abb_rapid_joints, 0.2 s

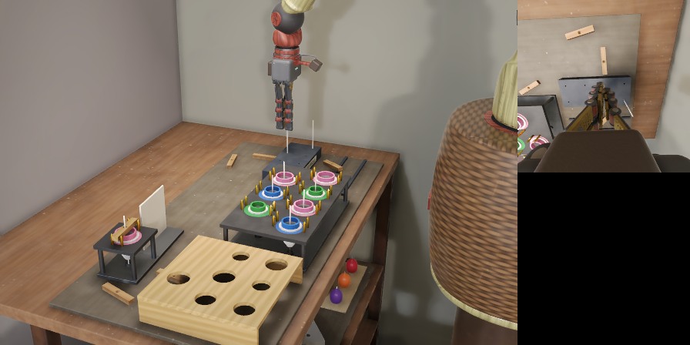R joints 27 40 33 67 1 39 -28, 632 -304 124, 0 1 -100, 0 -100 -1, 1. Torso joints 419. Base. Camera 89 1158 687, 36 -84 -41, -92 -39 0
MoveAbsJ [27.0,40.1,32.8,67.3,0.6,39.4,-27.6], vmax, fine, tool0;
g_MoveTo 0.8;
Set_torso [419.2];
Set_base [0.0,0.0,0.0];

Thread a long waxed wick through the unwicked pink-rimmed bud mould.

MoveAbsJ [26.8,36.0,32.8,70.0,0.9,41.0,-27.6], vmax, fine, tool0;
g_MoveTo 0.0;
